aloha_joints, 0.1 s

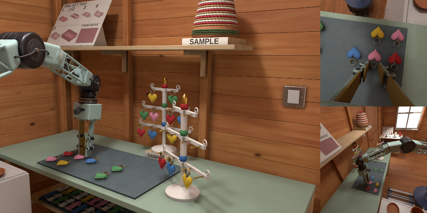R joints -20 70 44 3 73 19, 996 372 38, -12 0 -99, 0 100 0, 36. Torso joints 158. Base. Camera 81 -736 510, 80 57 -17, 58 -81 1
[-0.353, 1.215, 0.770, 0.046, 1.272, 0.336, 0.21, 0.158, 0.000, 0.000, 0.000]

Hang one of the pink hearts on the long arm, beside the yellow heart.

[-0.353, 1.214, 0.771, 0.046, 1.271, 0.336, 0.06, 0.157, 0.000, 0.000, 0.000]
